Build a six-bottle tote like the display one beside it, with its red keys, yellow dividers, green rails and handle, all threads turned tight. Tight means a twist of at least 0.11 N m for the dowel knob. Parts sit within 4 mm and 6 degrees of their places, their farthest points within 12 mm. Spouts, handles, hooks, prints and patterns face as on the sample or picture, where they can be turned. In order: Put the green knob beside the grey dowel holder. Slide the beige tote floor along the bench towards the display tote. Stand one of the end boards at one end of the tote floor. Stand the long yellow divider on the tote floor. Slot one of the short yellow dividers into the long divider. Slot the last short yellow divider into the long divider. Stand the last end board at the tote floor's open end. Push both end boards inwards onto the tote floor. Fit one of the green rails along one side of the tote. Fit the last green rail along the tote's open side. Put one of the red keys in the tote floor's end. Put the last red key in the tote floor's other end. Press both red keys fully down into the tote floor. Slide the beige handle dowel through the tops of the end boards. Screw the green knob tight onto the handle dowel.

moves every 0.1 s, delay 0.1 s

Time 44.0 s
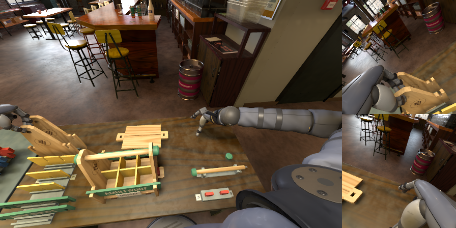C546 R530628359462592498494500600096t515488623i524605625m507606626r490541566l479539559e618560300 L357593327500600507510507401009t515466625i524442626m506442626r490460566l479461560e363563222

Lr500500497
Lm499510495r500500497l501500498
Li498509497l501500498
Lr500500497l500500498
Lr500500497l500500498
hold
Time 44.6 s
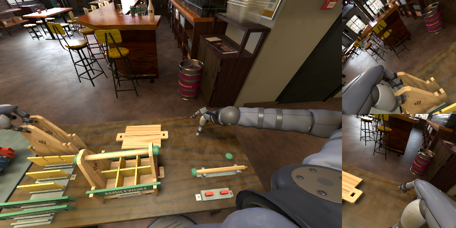C546 R530628359462592498494500600096t515488623i524605625m507606626r490541566l479539559e618560300 L357594327500600507510507401007t515464625i524442625m506442626r490460561l479461555e363563222

Lr500499497l500499498
hold
hold
Lr499499499l500499498
hold
hold
Lr500499499
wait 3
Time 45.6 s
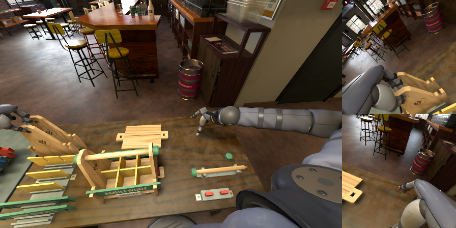C546 R530628359462592498494500600096t515488623i524605625m507606626r490541566l479539559e618560300 L357594327500600507510507401007t515464625i524442626m506442626r490458556l478459551e363563222

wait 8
L501486500
L503472500500501500500
L514462500
L528462500500502500500
L540463501500504501500
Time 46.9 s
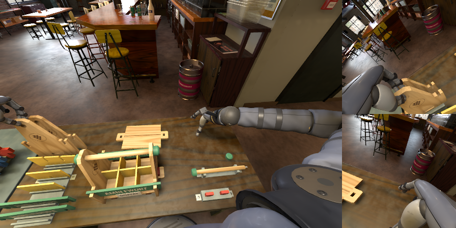C546 R530628359462592498494500600096t515488623i524605625m507606626r490541566l479539559e619560300 L361582327500600507509507401007t515464625i524442626m506442625r490458556l478459551e363561224

L545467502500505500500e501489514
L548470504500505500500e502490517
L548472505500505500500e503489520
L549473506500506500500e505491525
L550475507500506500500e507491528
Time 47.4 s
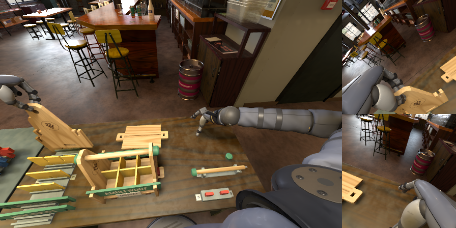C546 R530628359462592498494500600096t515488623i524605625m507606626r490541566l479539559e619560300 L386565329499600507500507400007t515464625i524442626m506442625r490458556l478459551e363555232

L551477508500507499500
L551479509500508499500
L551481510500508500500
L552483511500509500500t501482493i498510496m500509496r500499500
L553485512500510500500
